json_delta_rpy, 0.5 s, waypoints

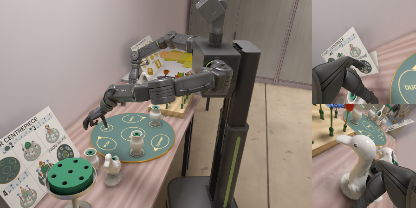R 431 -529 37, -12 -17 -98, 36 91 -21, 81, tips 12 -14 101, 17 89 104, 3 89 105, -10 90 102, -23 79 90. L 620 170 138, 1 0 -100, -99 -11 -1, 80, tips 12 7 104, 20 -85 106, 5 -86 105, -8 -34 56, -17 -33 50. Base. Camera 423 1286 864, -7 -88 -48, -100 6 3

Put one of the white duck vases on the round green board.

{"right": {"position": {"x": -0.1, "y": -0.1, "z": -8.0}, "rotation": {"roll": -0.1, "pitch": -0.2, "yaw": 0.0}, "grip": 0.92, "thumb": {"thumb_x": -0.1, "thumb_y": 7.5, "thumb_z": 3.7}, "index": {"index_x": 0.0, "index_y": -8.3, "index_z": 1.1}, "middle": {"middle_x": 0.1, "middle_y": -9.8, "middle_z": 0.1}, "ring": {"ring_x": 0.1, "ring_y": -10.0, "ring_z": 0.1}, "little": {"little_x": 0.2, "little_y": -11.1, "little_z": 2.1}}, "left": {"position": {"x": -0.2, "y": 0.0, "z": -0.1}, "thumb": {"thumb_x": -0.2, "thumb_y": 0.0, "thumb_z": 0.1}, "index": {"index_x": 0.1, "index_y": -0.4, "index_z": -0.1}, "middle": {"middle_x": 0.3, "middle_y": -0.3, "middle_z": 0.4}, "little": {"little_x": -0.3, "little_y": 0.0, "little_z": -0.2}}}
